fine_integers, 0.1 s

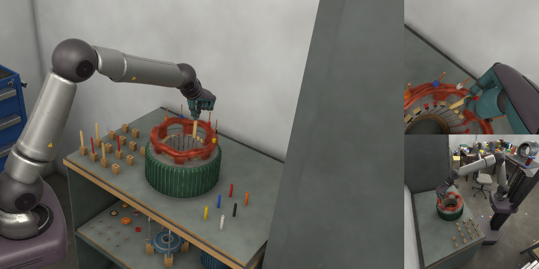R 649 179 222, 6 7 -100, 87 48 8, 0, tips 15 40 124, 17 53 126, 6 45 62, -10 43 56, -22 42 51. Base. Camera 18 -918 951, 43 72 -54, 88 -47 7
64866,17902,22191,15822,26947,1388,0,1549,3996,12375,1666,5251,12573,604,4520,6245,-1003,4331,5561,-2201,4197,5108,0,0,0

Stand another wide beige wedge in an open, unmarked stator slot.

64838,17915,21704,15842,26961,1345,0,1655,4542,12227,1715,4654,12374,605,4526,6242,-1014,4357,5535,-2162,4201,5122,-2,1,0
